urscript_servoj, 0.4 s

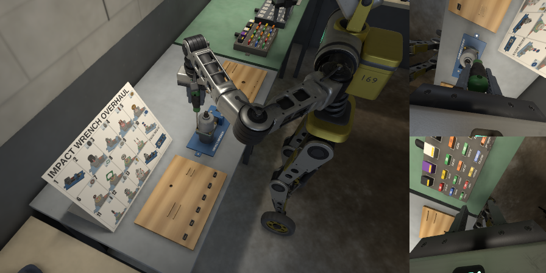R joints 103 93 -100 115 -90 93 -107, 329 -430 190, 0 0 -100, -77 -64 0, 46. L joints 93 63 -81 101 -87 101 -41, 437 318 244, 0 1 -100, 99 17 1, 32. Torso joints 484. Base. Camera 126 927 911, 26 -56 -79, -91 -42 0
servoj([1.7943, 1.6231, -1.7495, 2.0124, -1.5668, 1.6154, -1.8731]) # right
rq_move(149) # right
servoj([1.6162, 1.0958, -1.4172, 1.7643, -1.5212, 1.7601, -0.7242]) # left
rq_move(181) # left
set_torso([0.484])
set_base([0.000, 0.000, 0.0000])

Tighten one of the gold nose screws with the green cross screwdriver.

servoj([1.7943, 1.6223, -1.7492, 2.0120, -1.5662, 1.6151, -1.8725]) # right
servoj([1.5919, 1.1020, -1.3927, 1.7722, -1.5299, 1.7566, -1.6822]) # left
rq_move(255) # left
set_base([0.000, 0.000, 0.0001])
